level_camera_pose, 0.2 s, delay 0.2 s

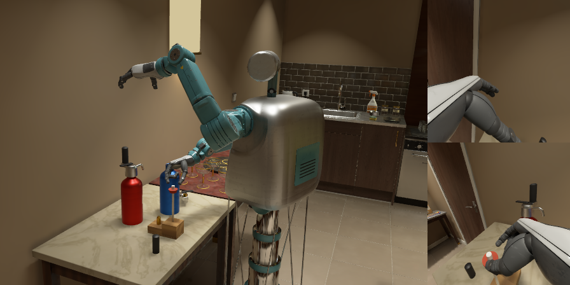R -150 572 1522, -12 64 -76, -99 0 15, 22, tips 15 21 125, 15 72 126, 6 44 74. L -260 154 1363, -30 64 71, 95 11 31, 96, tips 15 12 123, 21 -106 124, 4 -106 125. Base. Camera 1668, 1 25 97, 100 -3 0
R463643630488564424401500515022t500500500i500500500m500500500 L435538591470564571595511531096t500500500i500500500m500500500 B500500500

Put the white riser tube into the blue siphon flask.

R462647627488564424401499515022
